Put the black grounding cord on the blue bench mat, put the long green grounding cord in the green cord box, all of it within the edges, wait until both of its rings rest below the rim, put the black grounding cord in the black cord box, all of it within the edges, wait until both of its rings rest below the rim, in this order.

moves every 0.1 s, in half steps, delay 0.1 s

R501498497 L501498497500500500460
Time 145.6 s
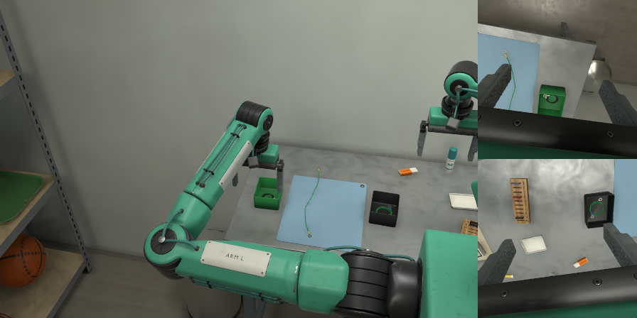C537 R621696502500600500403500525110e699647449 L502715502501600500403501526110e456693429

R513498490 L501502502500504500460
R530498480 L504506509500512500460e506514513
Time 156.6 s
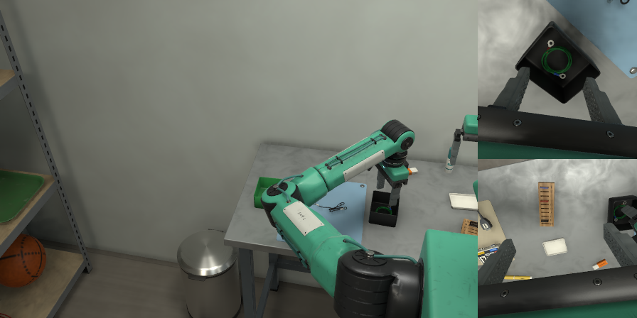C537 R639695491500600500403500525110e717647441 L598751527500600500475500597067e518714482

hold
L503508497500500500493
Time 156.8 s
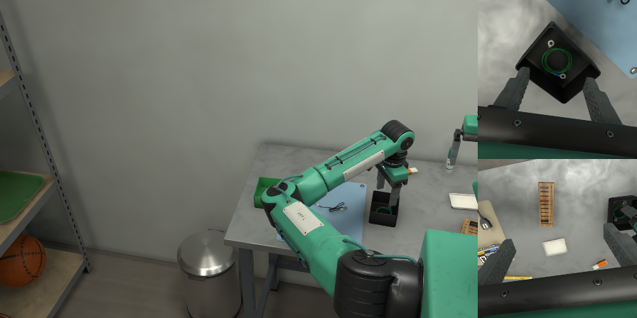C537 R638695491500600500403500525110e717647441 L598751527500600500475500597067e518714482

L505526498
L505544498
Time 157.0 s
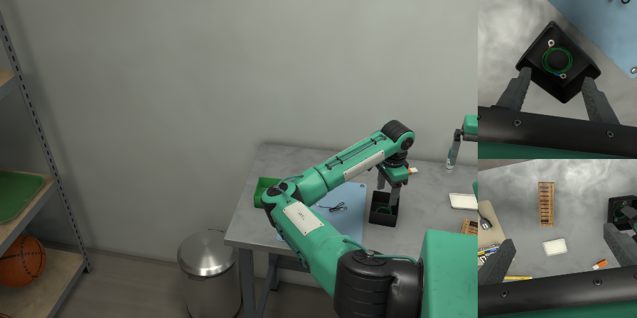C537 R639695491500600500403500525110e717647441 L598752527500600500475500597060e518714482

L502554499
L500554500
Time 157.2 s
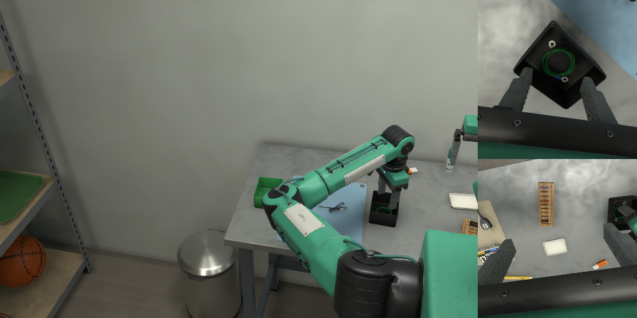C537 R639695491500600500403500525110e717647441 L599757527500600499475501597060e519716482

L499546498
L501536497
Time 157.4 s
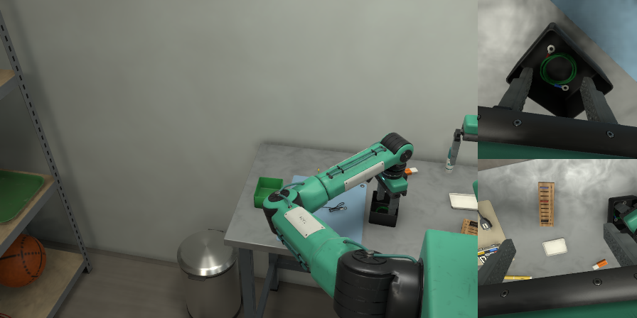C537 R638695491500600500403500525110e717647441 L599763527500600499475501597060e519719481

L501528497
L501518497
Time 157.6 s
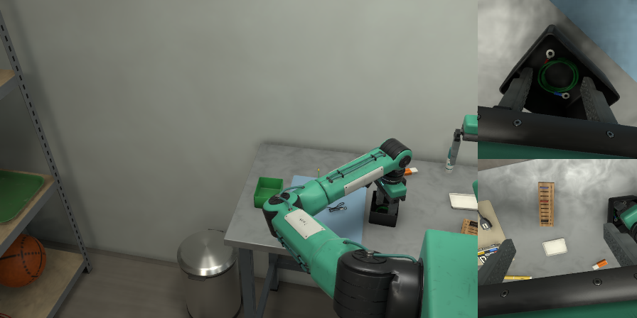C537 R638695491500600500403500525110e717647441 L599768527500600499475501597060e519721480

hold
hold
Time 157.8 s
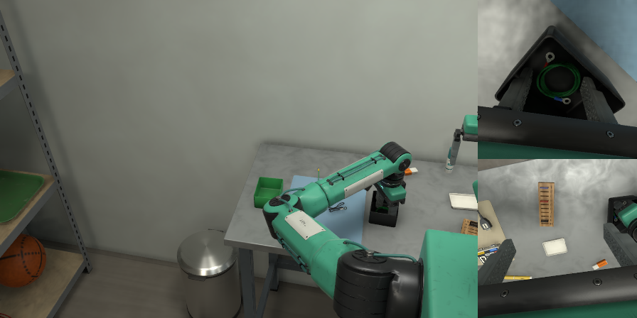C537 R638695491500600500403500525110e717647441 L599770527500600500475500597060e519722479

L499500498
hold
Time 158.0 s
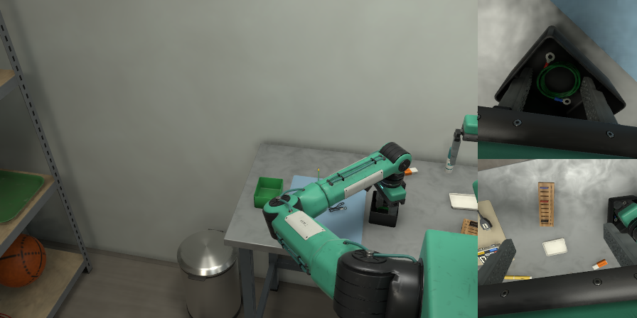C537 R638695491500600500403500525110e717647441 L599770527500600500475500597060e519722479

hold
hold
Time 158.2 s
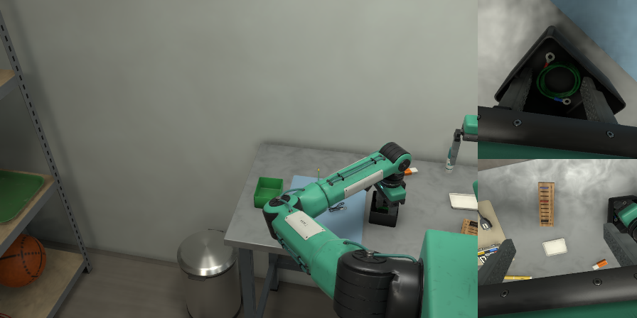C537 R638695491500600500403500525110e717647441 L599770527500600499475501597060e519722479

hold
hold
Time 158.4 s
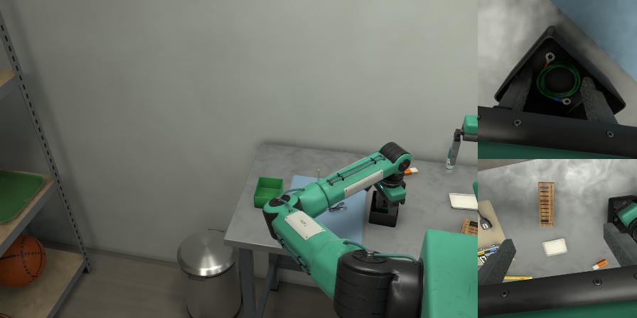C537 R639695491500600500403500525110e717647441 L599770527500600499475501597060e519722479

hold
hold
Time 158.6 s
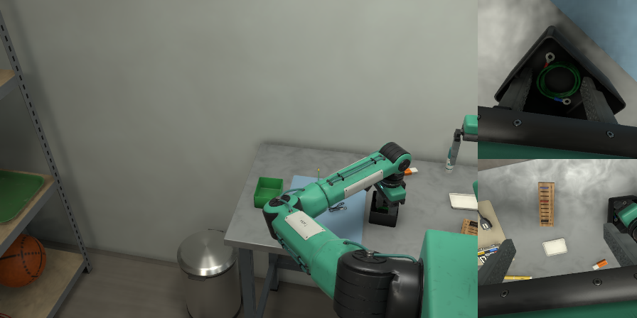C537 R639695491500600500403500525110e717647441 L599770527500600499475501597060e519722479

hold
hold
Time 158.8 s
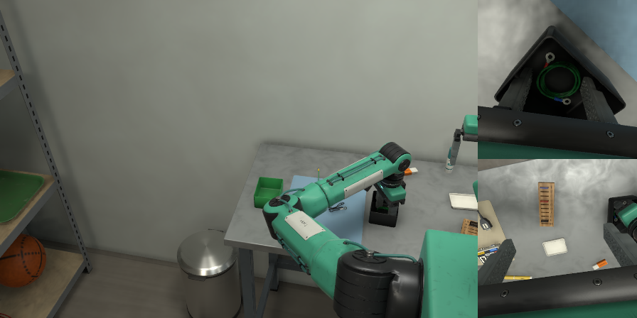C537 R639695491500600500403500525110e717647441 L599770527500600499475501597060e519722479

hold
hold
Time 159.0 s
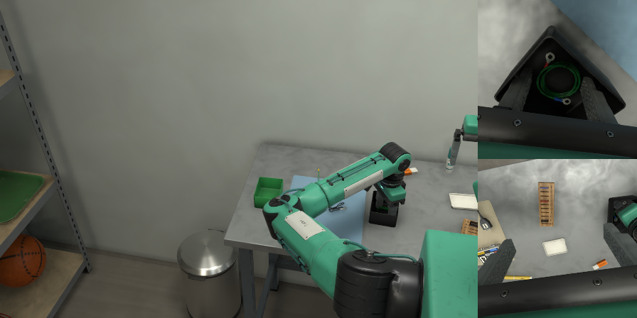C537 R639695491500600500403500525110e717647441 L599770527500600499475501597060e519722479

hold
hold
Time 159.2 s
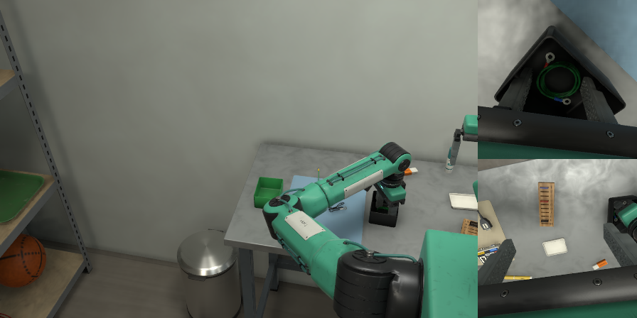C537 R639695491500600500403500525110e717647441 L599770527500600499475501597060e519722479

hold
hold
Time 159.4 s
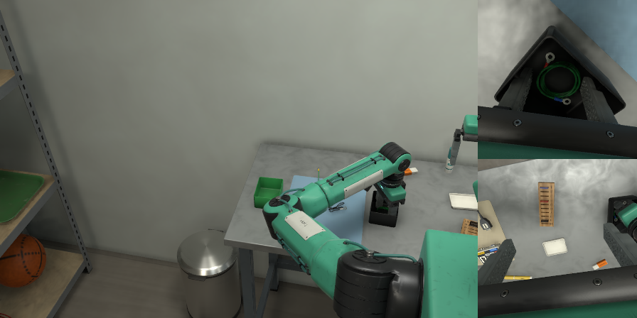C537 R639695491500600500403500525110e717647441 L599770527500600499475501597060e519722479

hold
hold
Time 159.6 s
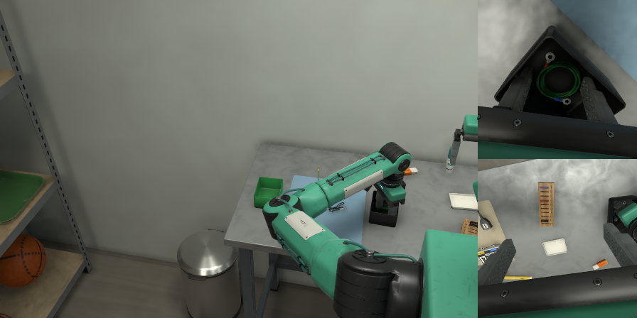C537 R639695491500600500403500525110e717647441 L599770527500600499475501597060e519722479

hold
hold
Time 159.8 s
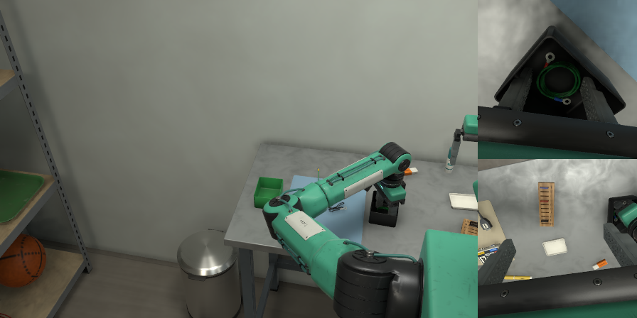C537 R639695491500600500403500525110e717647441 L599770527500600499475501597060e519722479

hold
hold
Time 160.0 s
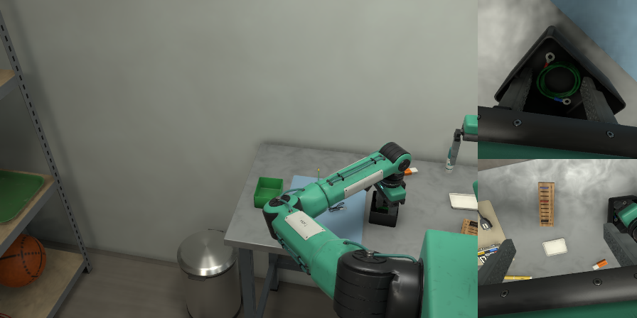C537 R639695491500600500403500525110e717647441 L599770527500600499475501597060e519722479

hold
hold
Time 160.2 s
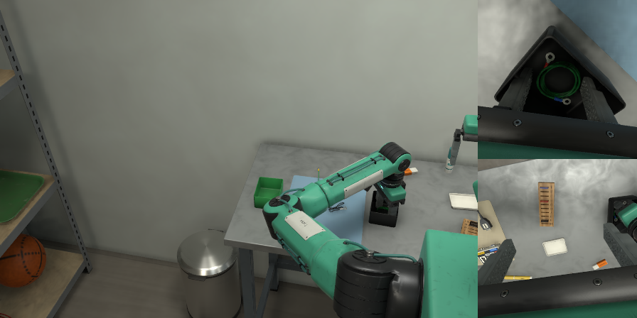C537 R639695491500600500403500525110e717647441 L599770527500600499475501597060e519722479

hold
hold
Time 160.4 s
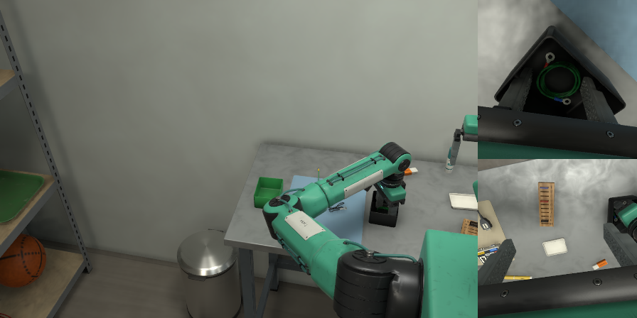C537 R639695491500600500403500525110e717647441 L599770527500600499475501597060e519722479

hold
hold
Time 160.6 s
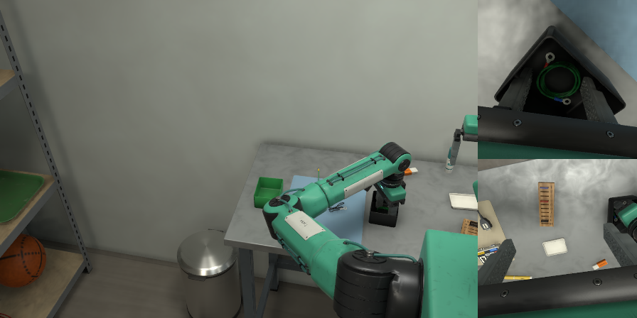C537 R639695491500600500403500525110e717647441 L599770527500600499475501597060e519722479

hold
hold
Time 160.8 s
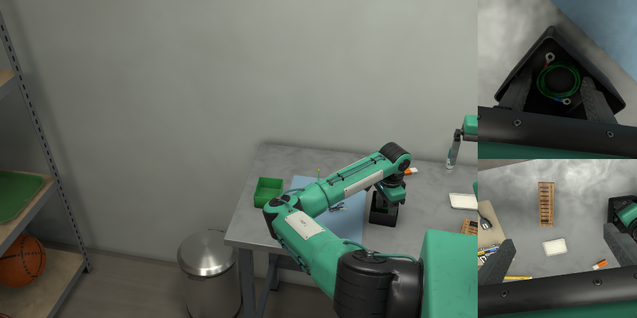C537 R639695491500600500403500525110e717647441 L599770527500600499475501597060e519722479

hold
hold
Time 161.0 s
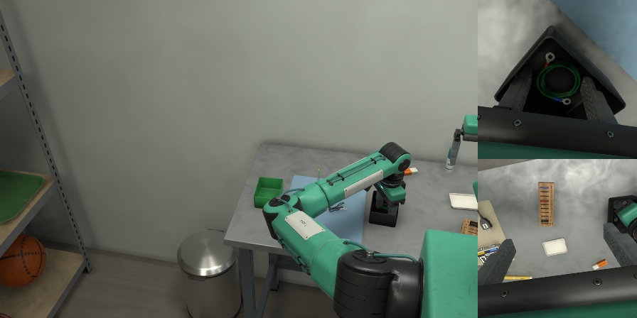C537 R639695491500600500403500525110e717647441 L599770527500600499475501597060e519722479

hold
hold
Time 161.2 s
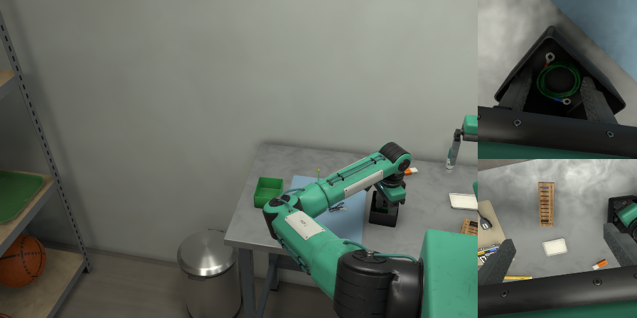C537 R639695491500600500403500525110e717647441 L599770527500600499475501597060e519722479

hold
hold
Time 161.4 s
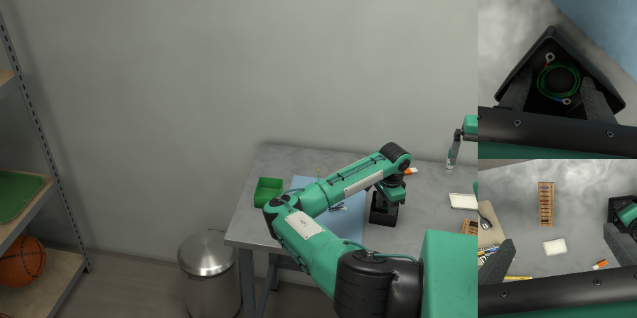C537 R639695491500600500403500525110e717647441 L599770527500600499475501597060e519722479

hold
hold
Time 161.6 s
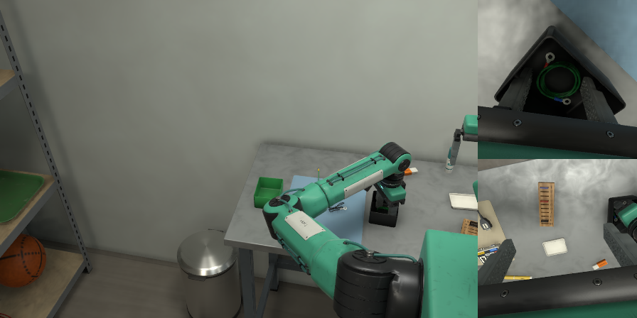C537 R639695491500600500403500525110e717647441 L599770527500600499475501597060e519722479

hold
hold
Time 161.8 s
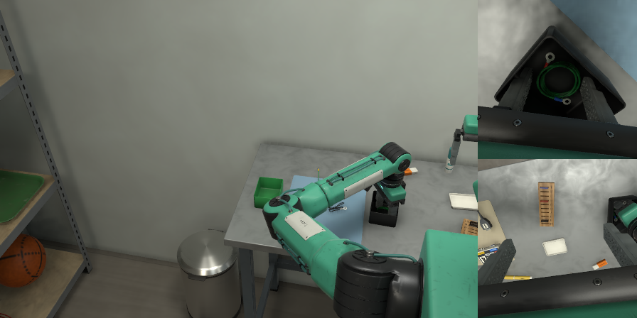C537 R639695491500600500403500525110e717647441 L599770527500600499475501597060e519722479

hold
hold
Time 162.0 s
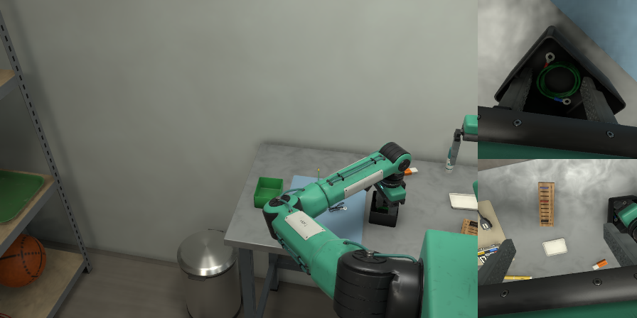C537 R639695491500600500403500525110e717647441 L599770527500600499475501597060e519722479

L499498498
L499494498503500501460
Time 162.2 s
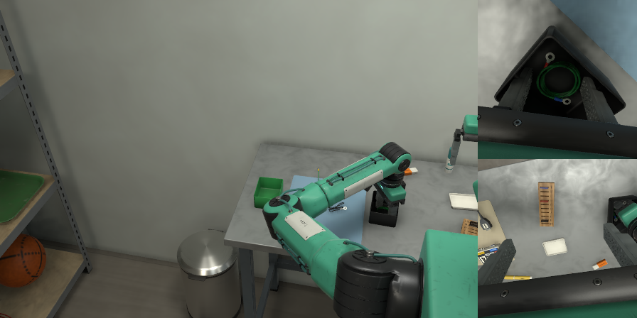C537 R639695491500600500403500525110e717647441 L599770527500600499475501597060e519722479

L499494498503500501460
L501496497500500500460
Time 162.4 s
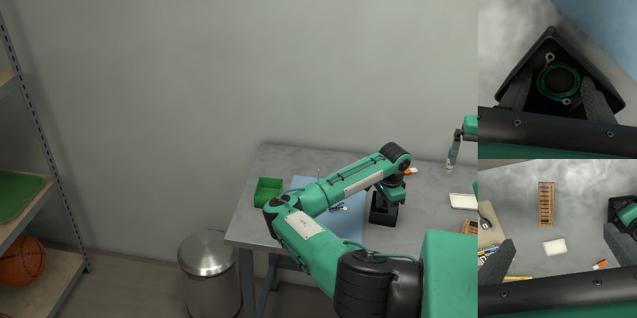C537 R639695491500600500403500525110e717647441 L599770527500600500475500597057e519722479

L501498497500500500490
L502498499500500500492
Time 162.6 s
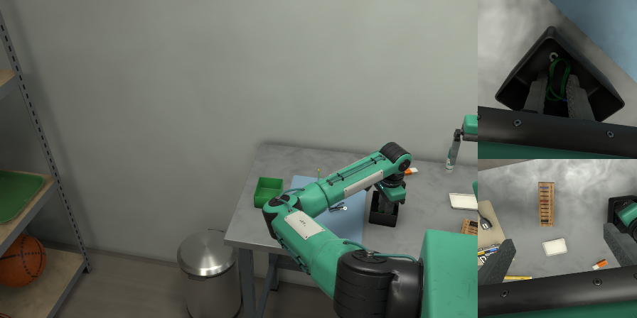C537 R638695491500600500403500525110e717647441 L599770527500600500475500597016e519722479

L499498498500500500490
L501496497500500500495
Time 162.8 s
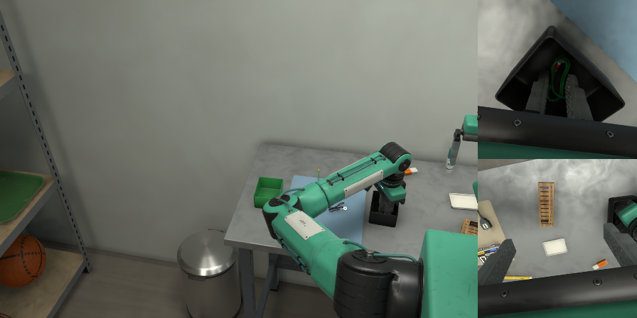C537 R638695491500600500403500525110e717647441 L599770527500600500475500597010e519722479

L501498497500500500494
L501498497500500500494
